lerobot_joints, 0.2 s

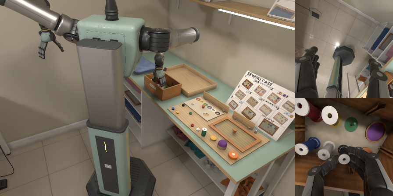R joints 83 29 -118 95 -60 -8 -92, 484 -167 66, -1 -1 -100, -40 -92 2, 23, tips 0 -21 145, 23 17 146, 0 20 147, -23 17 146. L joints 43 138 -52 136 -66 24 -101, 198 527 369, 1 0 -100, 90 -43 1, 126, tips 0 76 145, 23 -74 147, 0 -74 147, -23 -74 147. Torso joints 860. Base. Camera -931 -437 917, 80 20 -56, 26 -97 2
{"right_j1.pos": 83.3, "right_j2.pos": 29.4, "right_j3.pos": -117.9, "right_j4.pos": 94.8, "right_j5.pos": -60.2, "right_j6.pos": -8.0, "right_j7.pos": -91.9, "right_grip.pos": 18, "right_thumb_x.pos": 0.0, "right_thumb_y.pos": -20.6, "right_thumb_z.pos": 144.8, "right_index_x.pos": 23.0, "right_index_y.pos": 16.9, "right_index_z.pos": 145.9, "right_middle_x.pos": 0.0, "right_middle_y.pos": 20.3, "right_middle_z.pos": 147.4, "right_ring_x.pos": -23.0, "right_ring_y.pos": 16.9, "right_ring_z.pos": 145.9, "left_j1.pos": 43.0, "left_j2.pos": 138.2, "left_j3.pos": -52.4, "left_j4.pos": 135.5, "left_j5.pos": -65.8, "left_j6.pos": 23.8, "left_j7.pos": -101.5, "left_grip.pos": 100, "left_thumb_x.pos": 0.0, "left_thumb_y.pos": 75.7, "left_thumb_z.pos": 144.9, "left_index_x.pos": 23.0, "left_index_y.pos": -74.1, "left_index_z.pos": 146.5, "left_middle_x.pos": 0.0, "left_middle_y.pos": -74.1, "left_middle_z.pos": 146.5, "left_ring_x.pos": -23.0, "left_ring_y.pos": -74.1, "left_ring_z.pos": 146.5, "t1.pos": 859.9, "forward.pos": 0.0, "left.pos": 0.0, "turn_left.pos": 0.0}

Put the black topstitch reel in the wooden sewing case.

{"right_j1.pos": 83.2, "right_j2.pos": 29.7, "right_j3.pos": -117.9, "right_j4.pos": 94.8, "right_j5.pos": -60.1, "right_j6.pos": -8.1, "right_j7.pos": -92.1, "right_grip.pos": 7, "right_thumb_x.pos": 0.0, "right_thumb_y.pos": -19.1, "right_thumb_z.pos": 144.8, "right_index_x.pos": 23.0, "right_index_y.pos": 16.8, "right_index_z.pos": 145.9, "right_middle_x.pos": 0.0, "right_middle_y.pos": 18.9, "right_middle_z.pos": 147.3, "right_ring_x.pos": -23.0, "right_ring_y.pos": 16.8, "right_ring_z.pos": 145.9, "left_j1.pos": 43.0, "left_j2.pos": 138.2, "left_j3.pos": -52.4, "left_j4.pos": 135.6, "left_j5.pos": -65.8, "left_j6.pos": 23.8, "left_j7.pos": -101.4, "left_grip.pos": 100, "left_thumb_x.pos": 0.0, "left_thumb_y.pos": 75.7, "left_thumb_z.pos": 144.9, "left_index_x.pos": 23.0, "left_index_y.pos": -74.1, "left_index_z.pos": 146.5, "left_middle_x.pos": 0.0, "left_middle_y.pos": -74.1, "left_middle_z.pos": 146.5, "left_ring_x.pos": -23.0, "left_ring_y.pos": -74.1, "left_ring_z.pos": 146.5, "t1.pos": 859.9, "forward.pos": -0.2, "left.pos": 0.0, "turn_left.pos": 0.0}
